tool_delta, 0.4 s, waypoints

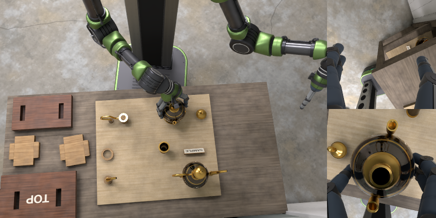R 78 1287 355, 13 93 -35, -93 -1 -36, 98, tips 0 -57 146, 12 60 147, -12 57 148. L 649 1226 420, 11 99 -6, -49 0 -87, 126, tips 0 75 145, 12 -74 147, -12 -74 147. Base. Camera 1388, 3 96 27, 100 -3 0

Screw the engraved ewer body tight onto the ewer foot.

R497501507489499530485t500543496i500461498m500464498 L500501500 B500500500
